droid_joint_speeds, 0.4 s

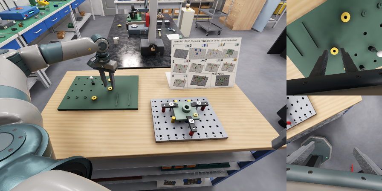R joints 103 55 -84 129 -74 98 -105, 453 -260 224, 0 0 -100, 0 -100 0, 128. L joints 74 74 -76 100 -95 89 38, 537 528 55, 0 0 -100, -22 98 0, 42. Torso joints 716. Base. Head 31 45. Camera 125 43 574, 61 36 -71, 51 -86 0

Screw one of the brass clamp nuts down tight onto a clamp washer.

[0.00, 0.00, 0.00, 0.00, 0.00, 0.00, 0.00, 0.00, -0.03, -0.01, -0.01, -0.02, -0.02, -0.03, -0.01, 0.67, 0.000, 0.000, 0.000, 0.000, 0.00, 0.00]
